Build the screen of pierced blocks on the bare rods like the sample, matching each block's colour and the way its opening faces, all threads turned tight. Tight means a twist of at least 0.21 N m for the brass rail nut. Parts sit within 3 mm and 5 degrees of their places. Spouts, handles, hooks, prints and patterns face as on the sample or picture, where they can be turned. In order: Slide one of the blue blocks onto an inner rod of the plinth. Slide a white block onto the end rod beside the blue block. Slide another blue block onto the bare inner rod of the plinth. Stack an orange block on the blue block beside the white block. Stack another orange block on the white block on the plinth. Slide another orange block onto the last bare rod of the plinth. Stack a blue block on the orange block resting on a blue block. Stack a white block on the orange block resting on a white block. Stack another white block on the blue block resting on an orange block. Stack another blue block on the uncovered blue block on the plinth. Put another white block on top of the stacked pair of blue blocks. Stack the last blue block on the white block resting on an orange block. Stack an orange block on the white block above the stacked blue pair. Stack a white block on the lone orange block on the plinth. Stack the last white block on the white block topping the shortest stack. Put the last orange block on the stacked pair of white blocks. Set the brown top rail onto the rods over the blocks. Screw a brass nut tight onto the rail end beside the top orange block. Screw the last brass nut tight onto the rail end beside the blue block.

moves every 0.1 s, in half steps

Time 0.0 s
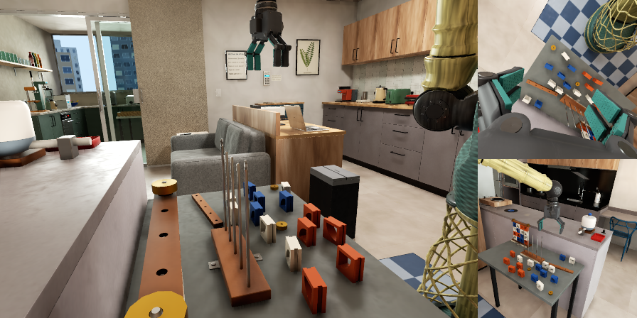C515 R523484459500600500557500418112e635391435

R500502500
B495500500
B482500500
B466500500
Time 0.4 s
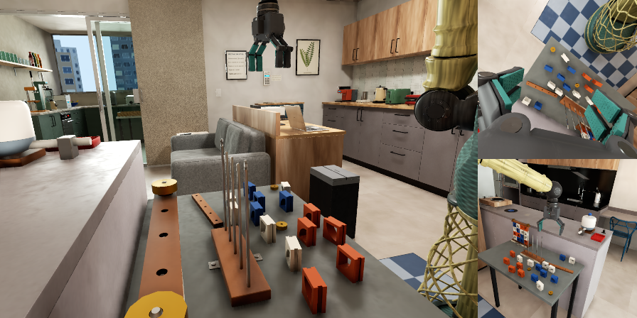C515 R526485462500600500557500418112e637391437

B456500500
B454500500
R501502497 B459500500
B471500500
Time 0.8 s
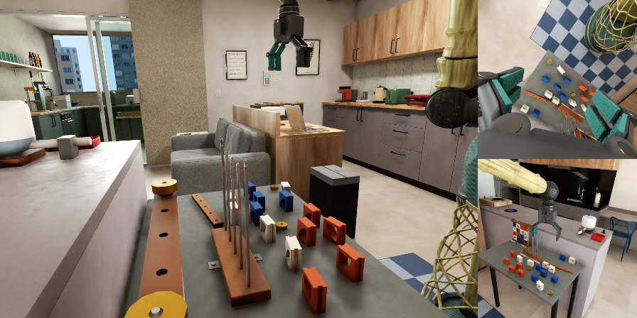C515 R542484473500600500557500418112e652391447

hold
hold
hold
hold
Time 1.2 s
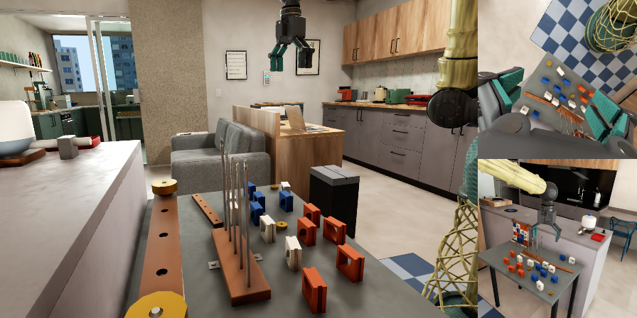C515 R543485473500600500557500418112e655391449

hold
hold
hold
hold
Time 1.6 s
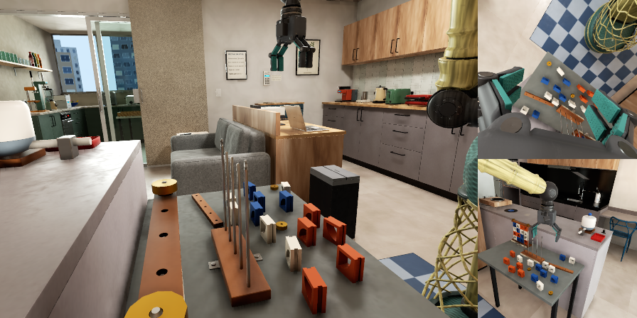C515 R543484474500600500557500418112e655391449

hold
R502492499
R499486498500502500500e505502485
R496500500502510496500e485512455
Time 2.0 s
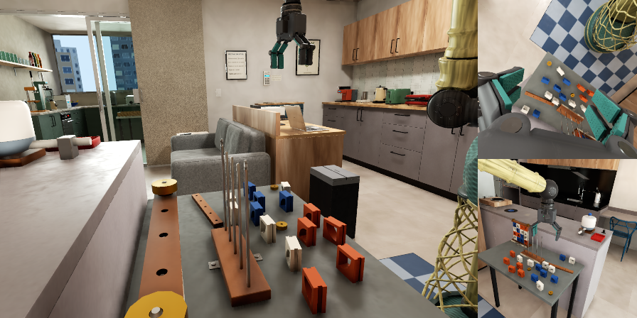C515 R543482474500600500556500417112e655391448

R489528502505522492500e456524428
R476562504507538486500e424536423
R467588507510552482500e396546432
R462602508507560478500e380556447
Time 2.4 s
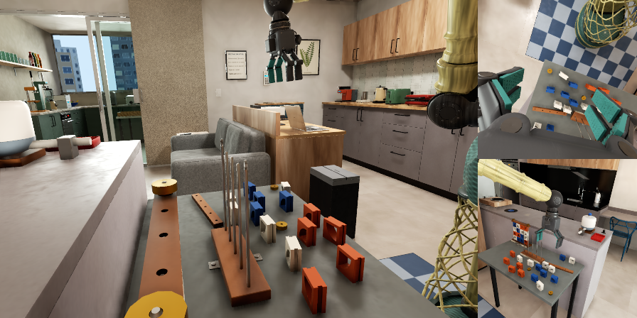C515 R539494474510599503533500406112e640399433

R463606505504564476500e374562460
R463606502503564475500
R462606501501564476460
R460604497496562476460
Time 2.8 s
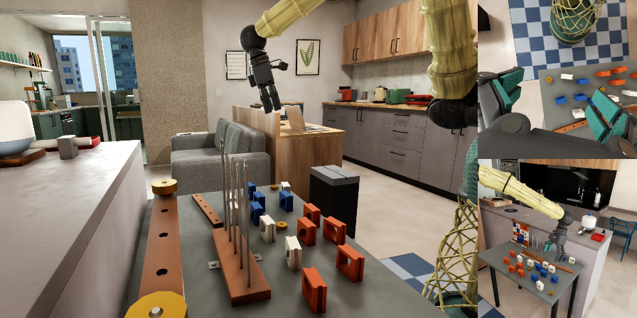C515 R529519475530595494480500402107e612413428

R459600496493560474460e387572524
R460596493488558470460e390574540
R459592488481556467460e395574559
R461586487474552467500e401570576
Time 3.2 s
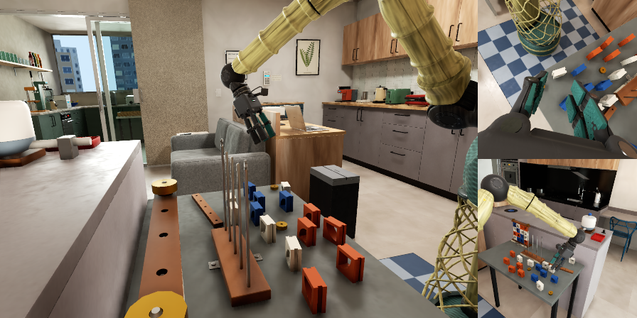C515 R521537473543586472445501417046e587430436

R461580485469548467500e412568588
R460576483466546470500e421568599
R459576481463546472500e430570602
R460572483463542476500e442566597
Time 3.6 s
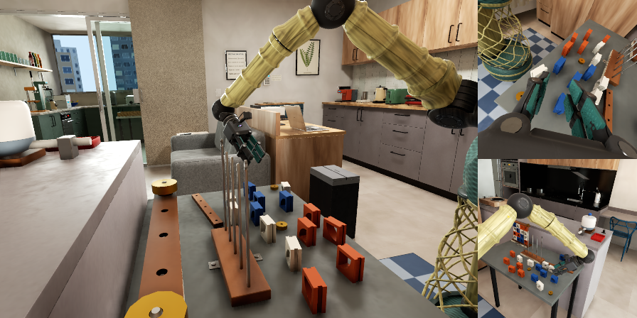C515 R511556470545561435417501444038e569447455

R464566485466536481500e458554604
R472550487476526489500e478530598
R483530492486514497500e491514563
R491512494e499502524
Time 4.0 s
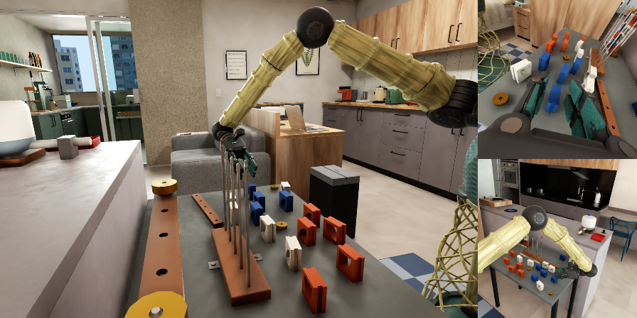C515 R506566468538547420410500457038e561457473

R498502494
hold
hold
hold
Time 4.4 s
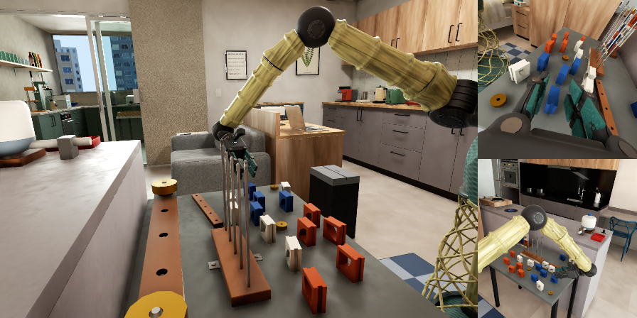C515 R506565468537547420410500457038e561457473

hold
R500504500
R502502499
hold
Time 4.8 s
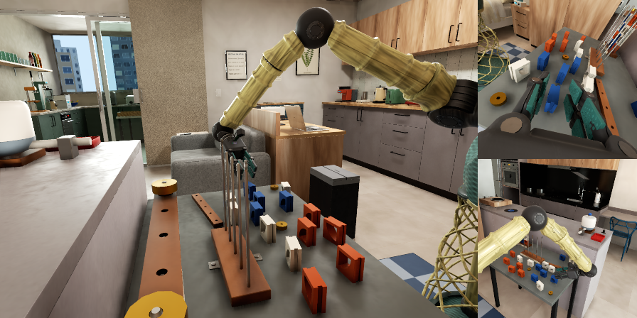C515 R506566468537547420410500457038e561457474

hold
R501514497
R502526496
R502542496
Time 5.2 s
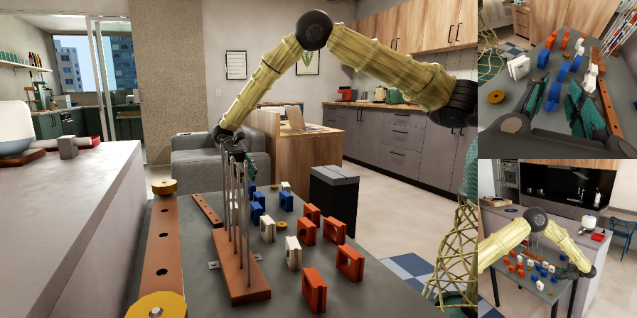C515 R506568468538547420410500457038e560459474

R503552498
R502544499e489524498
R502528499500500500475
R501512497
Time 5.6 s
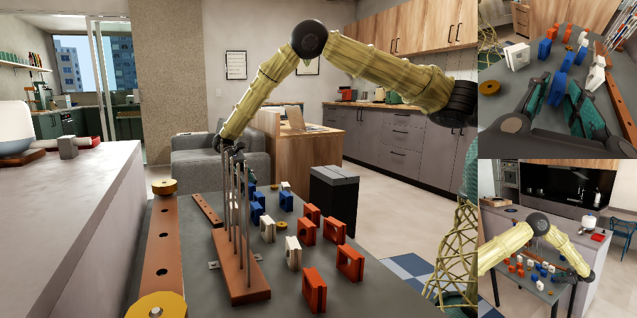C515 R506578467538547420410500457027e558465474

R502504499
hold
R502500499
R502492499
R502482499
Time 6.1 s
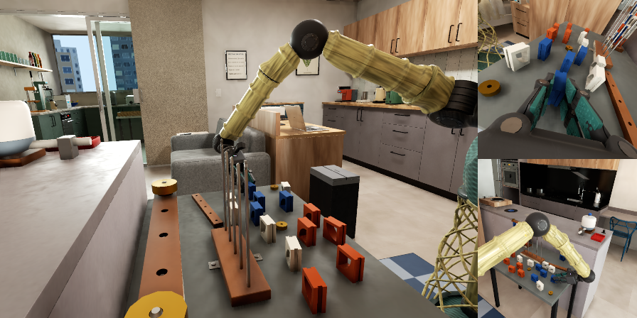C515 R506577467538547420410500457022e558465474

R502478496504496502500
R503480491509488503500
R502480482514480507500
R504476476518472510500
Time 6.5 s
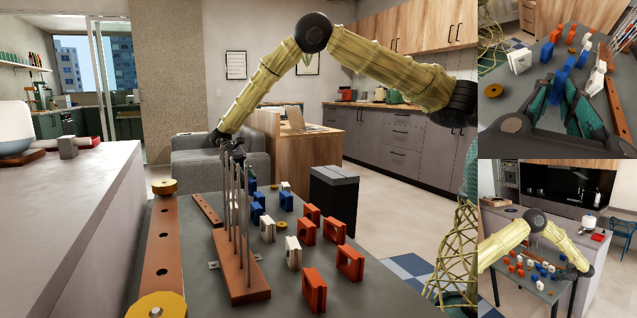C515 R506573466542553426413500450022e560460469

R505468471523464516500e524464415
R503462465526458521500e532458398
R504458459527452528500e544452388
R505456456528446532500e556446388
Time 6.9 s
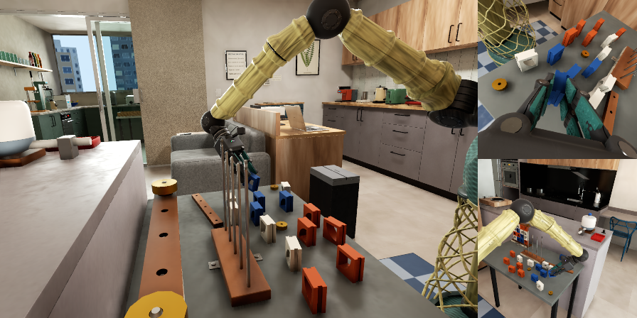C515 R507565459551571452432499427022e566453449

R504452452525442534500e568444392
R504450447520440535500e574444397
R504450440515438533500
R507452434511434531500
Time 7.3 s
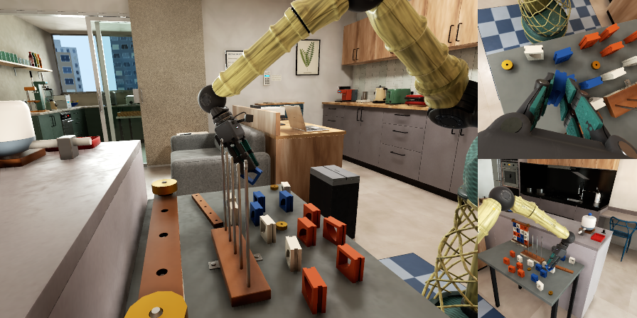C515 R507555447544589485470499405022e580442427

R509452422505430526500
R510454412500428519500e576458437
R510456405499428510500
R512460401500428500500
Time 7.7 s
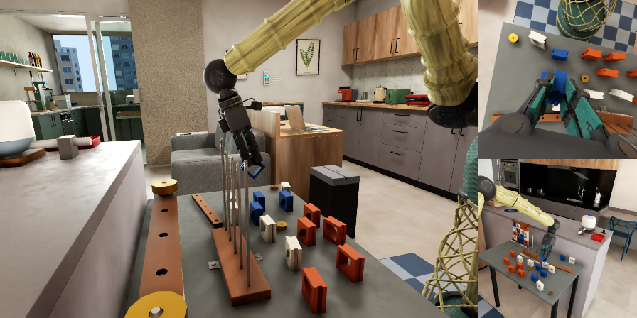C515 R509544429532595507523500403022e596433413

R511464400503430491500
R507462400506432487500e532510453
R502462403511432483500
R498460408517434482500
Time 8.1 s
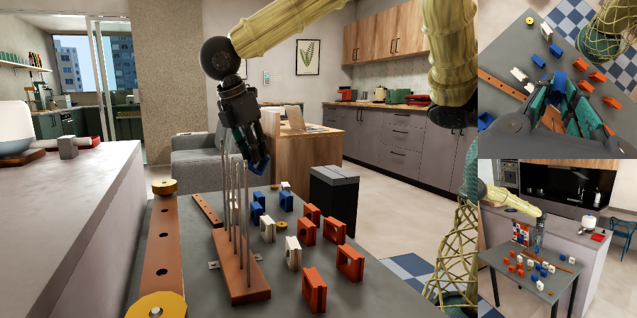C515 R511536408531591529569500428022e602435403

R494458413524436482500
R490456418530438483500
R487456421533438485500e516538447
R485456422537438488500e512532456
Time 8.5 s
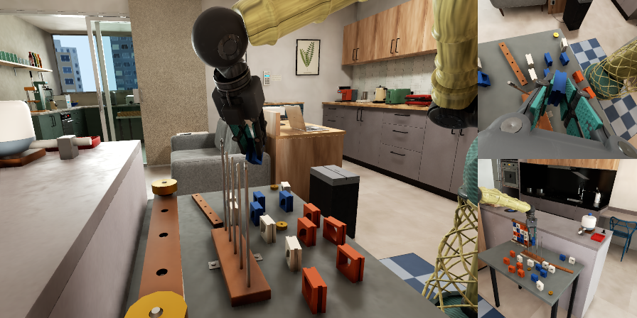C515 R509526390520578559595500467022e605443391

R479458420542440492500e512530464
R477460417543440496500e513528465
R473472415539446501500e513530468
R473486418532454505500e504532473
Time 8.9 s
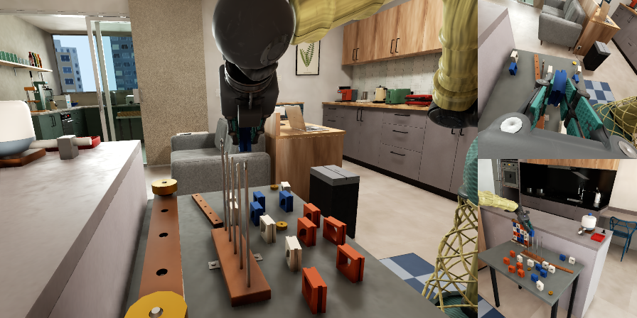C515 R505518374496559581600499506022e607451383

R477502439521470503500e497530481
R483512463511486502500e494526487
R492512484
hold
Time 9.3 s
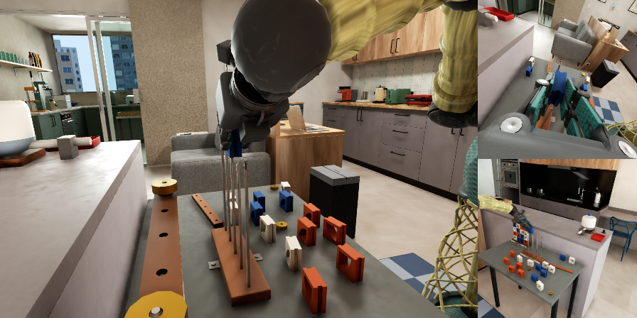C515 R500518362479547586597499524022e606457380

hold
hold
R501502502500498500500
hold
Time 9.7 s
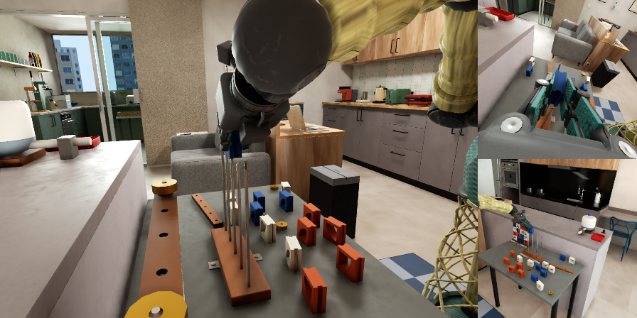C515 R500518362478547586597500525022e606457380

R503504501
R504510500499500503500e500490507
R504516500499498503500e497490509
R503516501e493492512
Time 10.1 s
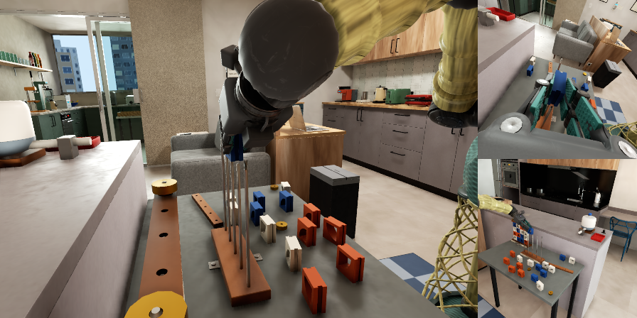C515 R501520362477547585597501526022e606456380

R503528501e488502508
R500546500
R500572500
R500590500
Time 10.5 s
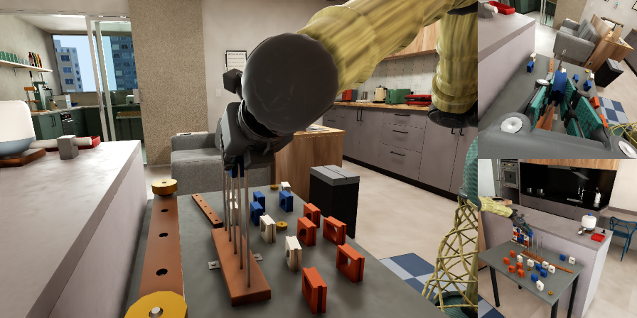C515 R501529362477547585597501526022e604459380

R502602499
R500606500
R500606500e469544501
R500604500e461544509
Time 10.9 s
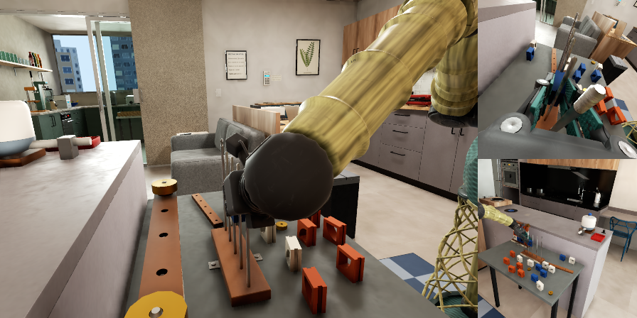C515 R501551362477546585597501526022e599470378

R501600502e469546503
R502592499
R502572499
R500544500
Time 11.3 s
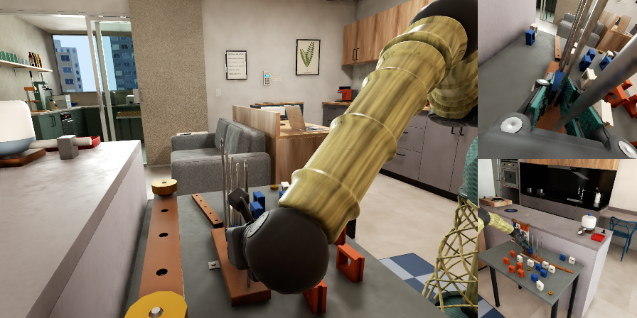C515 R501570362477547585597501526022e594481377

R501522502498500501516
R500508500
hold
R500502500
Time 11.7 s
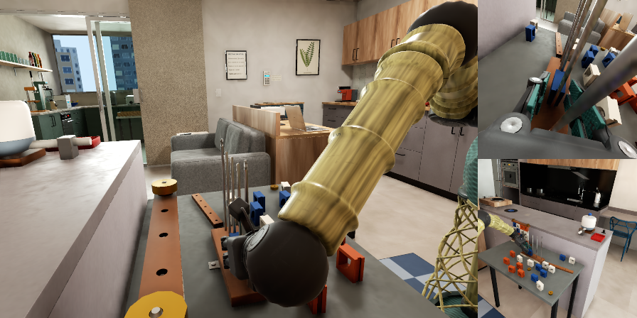C515 R501573362477547585597501526038e593483377

R502490499
R503472493
R504440488
R505406482
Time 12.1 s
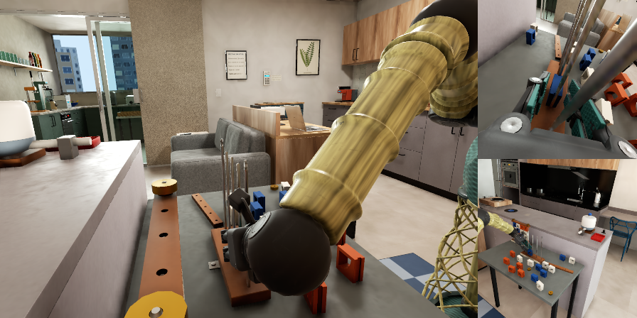C515 R501569361477547585597501526038e595479377

R506380480
R506372477
R506374477
R505376478e519448514
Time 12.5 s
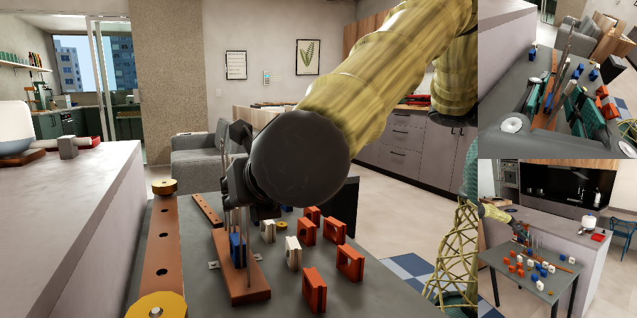C515 R503540356477547585597501526038e600466379

R507390493502502499500
R512414518499504498500
R518444553497506499500
R522468588497508499500
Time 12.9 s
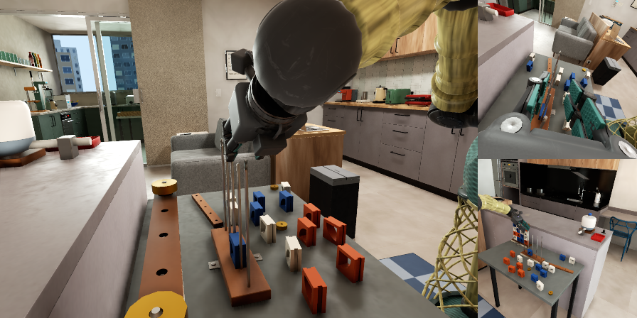C515 R505520360479548585597501524038e604453384

R528494613494510499500
R529516622492510498500
R535534620489510498494
R538550618488510496500e506432568
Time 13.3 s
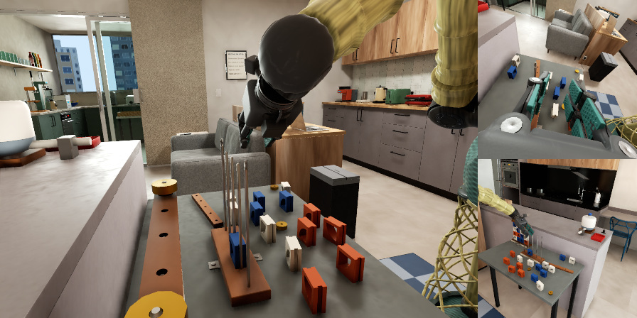C515 R512522385485553583598501517034e609436395

R543564610485508495500e501442568
R543574603483506496500e499452565
R544576598482506498500
R545574599483506496500
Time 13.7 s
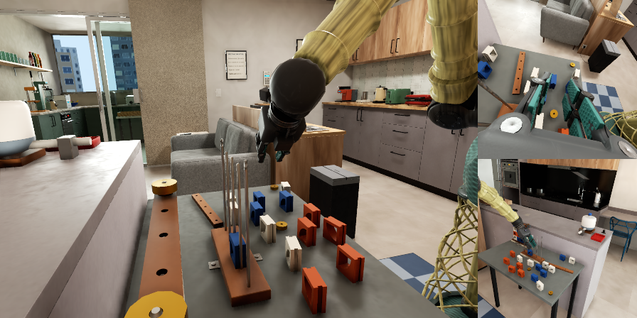C515 R521537408490563577599501513032e608426409

R544570605484506498500
R542562609484506498500
R541556611487508499500
R541554611489508498500e486476566
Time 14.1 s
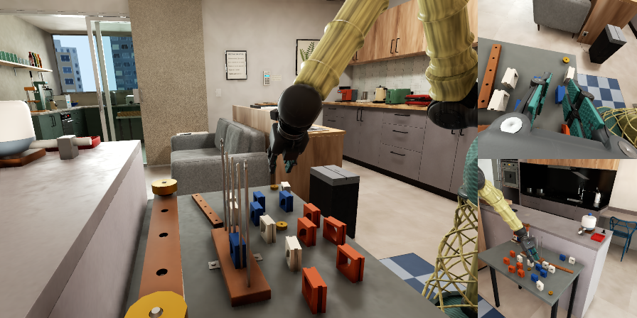C515 R530550431494571571600501508032e606420421

R539558608492506498500e482484560
R535562601493506500500e479494545
R528558580494504499500e481502526
R517544551e485506514
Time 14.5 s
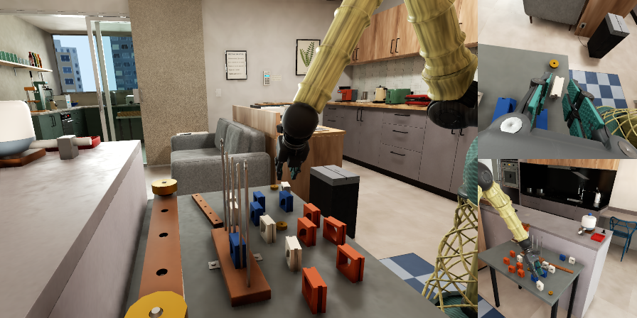C515 R537562451497574567600500504032e601420430

R509524525e494504506
R503510508
hold
hold
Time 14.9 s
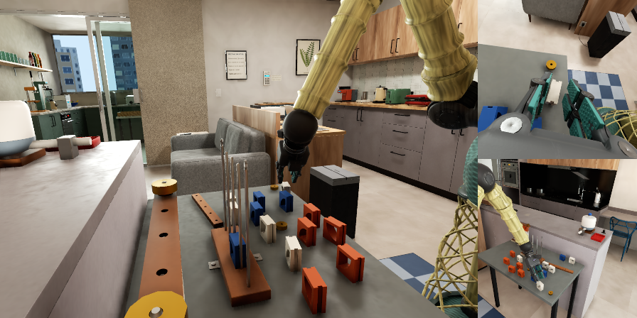C515 R538566456498575567600500504032e599421430

hold
hold
R502500496
R502498496
hold
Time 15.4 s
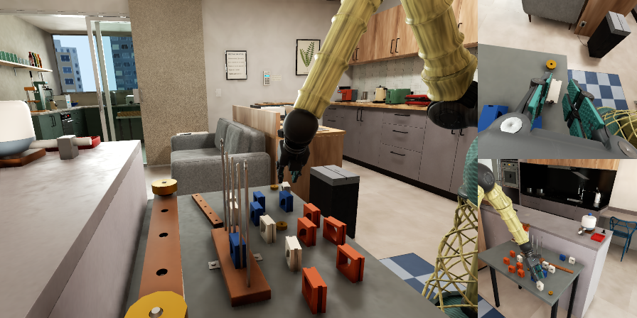C515 R538566455497575567600500504032e600421430

hold
hold
R500514500
R500526500501502502500
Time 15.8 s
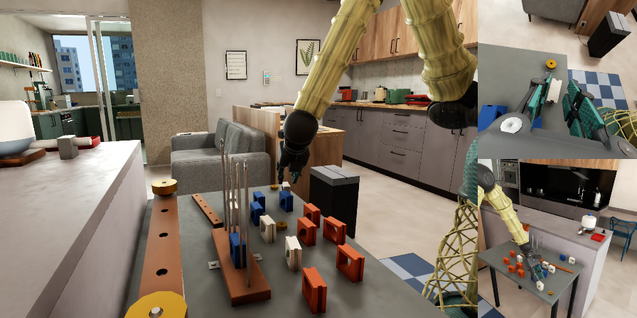C515 R538567456498575567600500504032e599421430

R499542498
R499550498
R500542500
R500528500500500500481
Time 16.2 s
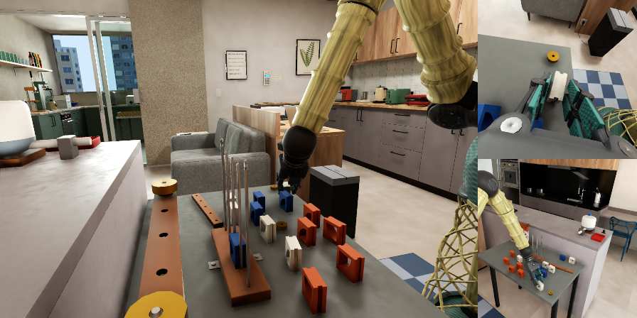C515 R538576455498574567600500503032e595428425

R500512500
hold
hold
R502498499
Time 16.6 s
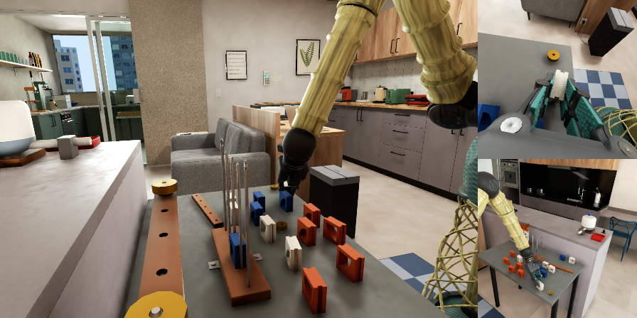C515 R538577455498574567600500503022e594429424

R502484499
R502464499
R502448499
R498442494e535456532
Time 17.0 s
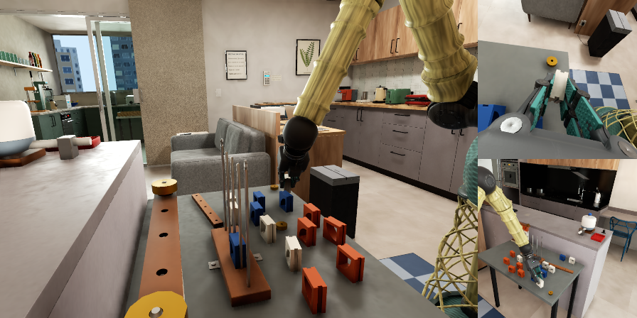C515 R538568455498574567600501503022e598424427

R489442469500498500500e533464521
R480444439502496499500e533474503
R472444413503494501500e531484485
R467442398503494501500e525492476
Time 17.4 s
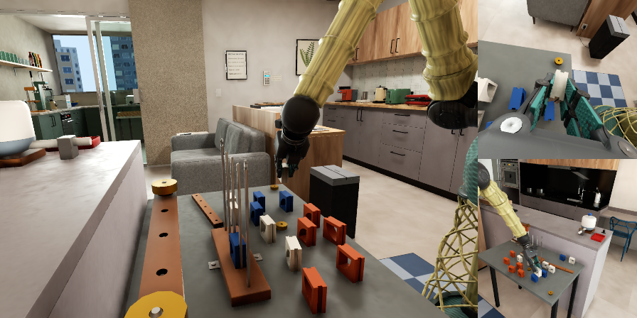C515 R533556441495574567600501506022e604419428

R464442392503494501500e522496471
R464444390503492501500e518502469
R465446391504492500500e514506467
R465444391506492501500e512510464
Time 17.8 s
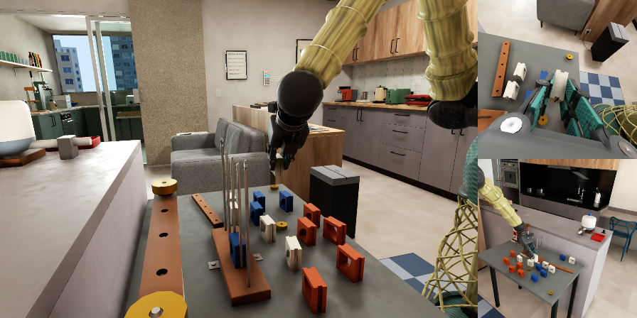C515 R526543417492572569599500511022e607420420

R464446392504494502500e509514463
R465446391503494501500
R465446391504492500500
R464444392506492501500
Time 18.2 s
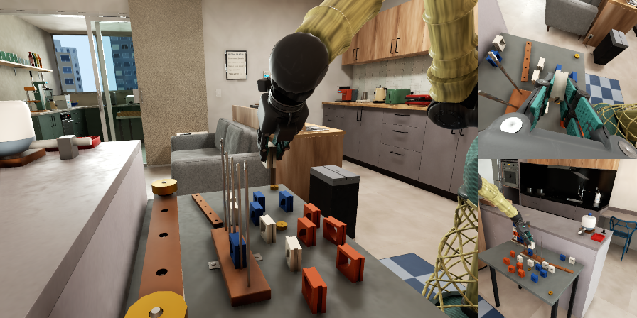C515 R518530394488570571599500516022e608425411

R465446391504492502500
R465446391504492502500
R464446392504494502500
R463450391503494501500
